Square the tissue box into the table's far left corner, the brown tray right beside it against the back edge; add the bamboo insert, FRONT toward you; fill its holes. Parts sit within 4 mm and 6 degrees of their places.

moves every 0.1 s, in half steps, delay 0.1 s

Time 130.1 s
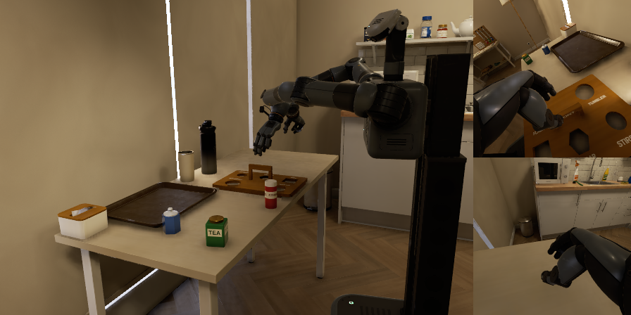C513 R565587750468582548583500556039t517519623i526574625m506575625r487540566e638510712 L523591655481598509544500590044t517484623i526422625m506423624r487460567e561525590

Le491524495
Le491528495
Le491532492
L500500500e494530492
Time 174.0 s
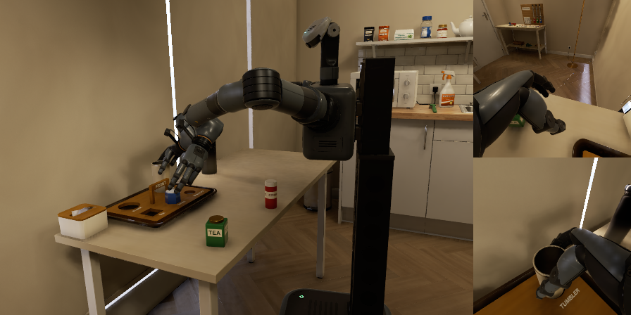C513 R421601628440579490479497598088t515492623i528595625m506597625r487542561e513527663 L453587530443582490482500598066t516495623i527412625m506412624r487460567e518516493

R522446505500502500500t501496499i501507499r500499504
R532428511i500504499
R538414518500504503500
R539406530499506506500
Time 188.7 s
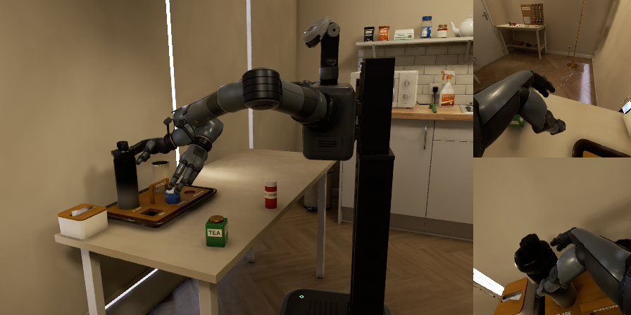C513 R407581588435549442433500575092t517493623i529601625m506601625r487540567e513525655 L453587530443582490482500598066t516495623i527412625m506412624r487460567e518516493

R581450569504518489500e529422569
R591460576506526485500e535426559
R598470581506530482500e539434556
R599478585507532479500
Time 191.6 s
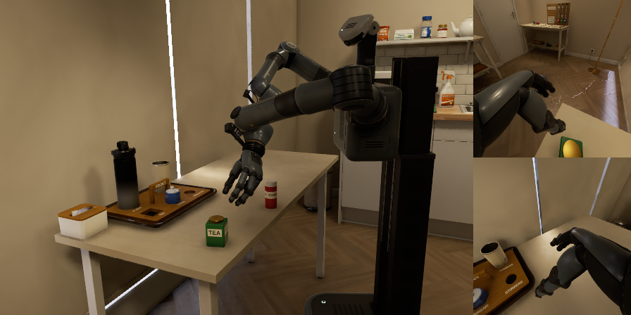C513 R500568624443581490482499598092t517493623i529601625m506601625r487540567e553493680 L500587499446582479463500593066t516495623i527412625m506412624r487460567e567516477

hold
R493504503 L491504505499500498500
hold
R497502502
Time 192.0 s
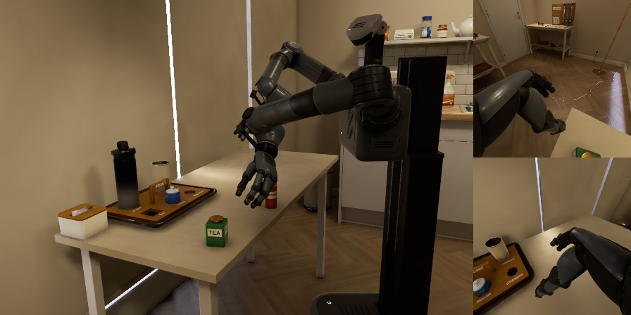C513 R503569622443582489480500598092t517493623i529601625m506601625r487540567e556493677 L506587497447582478461500592066t516495623i527412625m506412624r487460567e578516475

hold
hold
hold
hold
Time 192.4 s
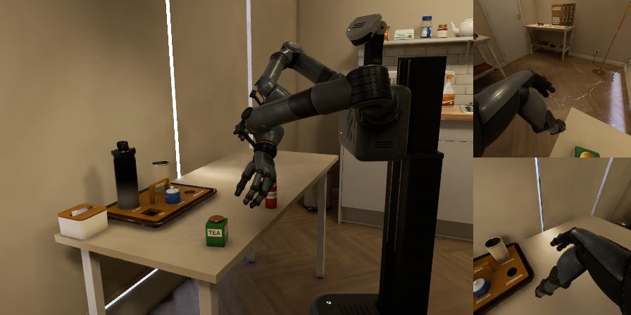C513 R503568622443582489480500598092t517493623i529601625m506601625r487540567e557493678 L506587496447582477461500592066t516495623i527412625m506412624r487460567e577516475

hold
hold
L497500505500506500500t500503500i500497500m500497500
L488504514500514500500t500508500i501492500m500491500
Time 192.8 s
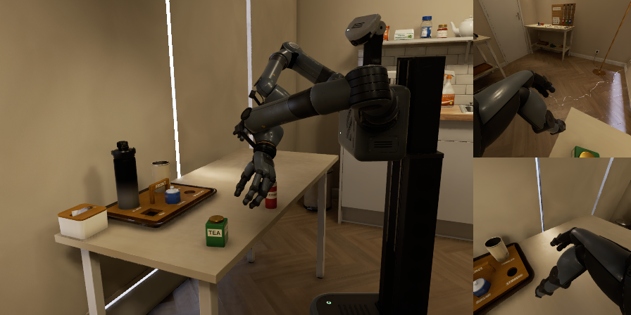C513 R503569622443582489480500598092t517493623i529601625m506601625r487540567e557493678 L506587497447582478462500592066t516495623i527412625m506412624r487460567e577516475

L477508526500524497500t500511500i501489500m500489500
L469512535500532497500
L461520544500542497500
L455526549500548497500
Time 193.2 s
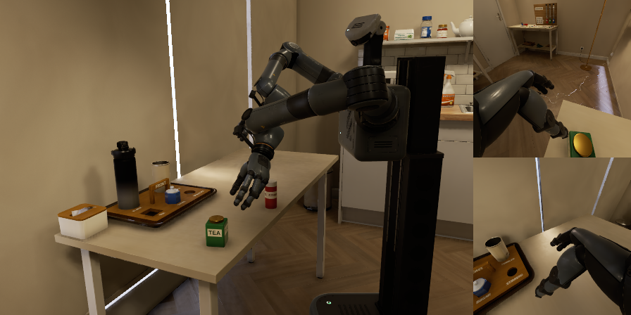C513 R503569622443582489480500598092t517493623i529601625m506601625r487540567e556493677 L500590503445583489481501598088t516506623i528401625m506401624r487460567e576516475

L458532547502544496500
L464534539503538498500
L474528528502528499500
L484520518500518500500
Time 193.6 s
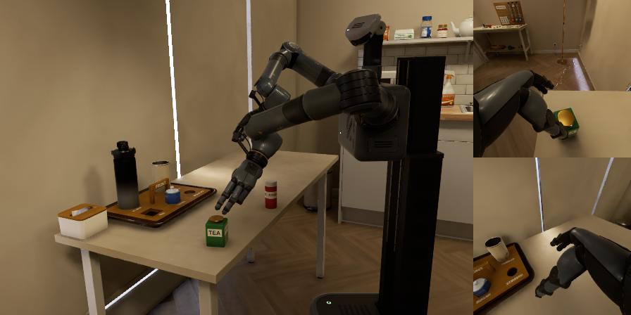C513 R503569622443582489480500598092t517493623i529601625m506601625r487540567e556493678 L491597513447584506512500599089t516506623i528400625m506401624r487460567e572518477

L492510509500510500500
hold
hold
hold
L497512502t501493500i500505500m500506500
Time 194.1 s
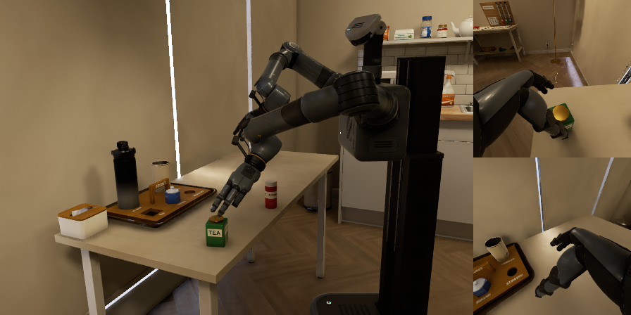C513 R503569622443582489480500598092t517493623i529601625m506601625r487540567e556493678 L490599515447584510518500598089t516506623i528400625m506401624r487460567e571519477

L493526503t501488500i499511500m500512500
L488538504t500488500i499511500m500512500
L485546507t500488500i499510500m500512500
L482550507t500487500i499511500m500512500e467516519
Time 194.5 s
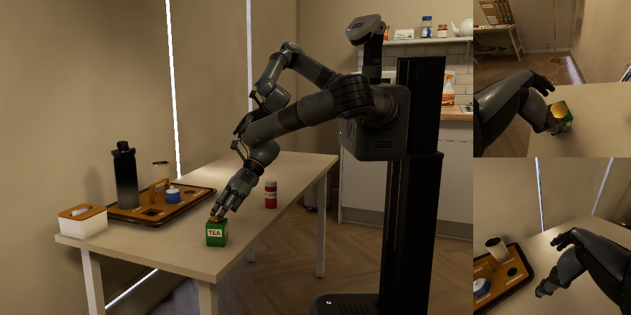C513 R503569622443582489480500598092t517493623i529601625m506601625r487540567e556493678 L488603515447584510518500598068t517495623i527411625m506411624r487460567e568521478

L483548504t500489500i499511500m500511500
L485538504t500497500i500504500m500499500
L491534502t499501500m500501500
L494522502t500494499i500505499m500503499r500500499
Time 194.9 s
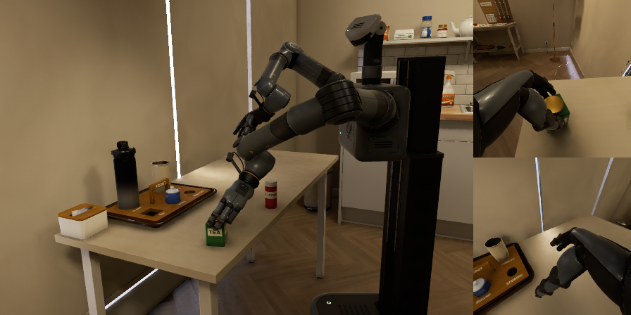C513 R503569622443582489480500598092t517493623i529601625m506601625r487540567e557493678 L485613516447584509518500598052t517488624i527419625m506419625r487460567e562525482

Lt501488499i499508499m500507499r500500497
Lt501483498i499509499m500508498
Lr500500497
Lt501483498i499509499m500508499r500500497
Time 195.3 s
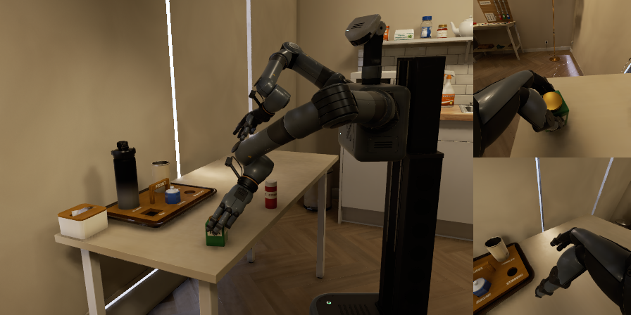C513 R503569622443582489480500598092t517493623i529601625m506601625r487540567e557493678 L484616517447584510518500598051t517488623i527420625m506420624r487460564e561526483

Lt502483498r500500497
Lr500500497
hold
Lr500499497
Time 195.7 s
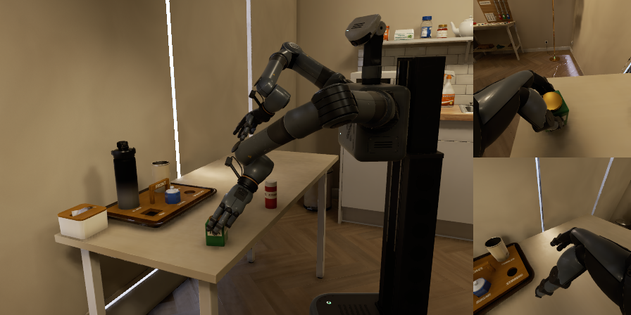C513 R503569622443582489480500598092t517493623i529601625m506601625r487540567e557493678 L484616517447584510518500598051t517488623i527420625m506420625r487460560e561526483

hold
hold
L500486500r500499499
L497472502
L486458514
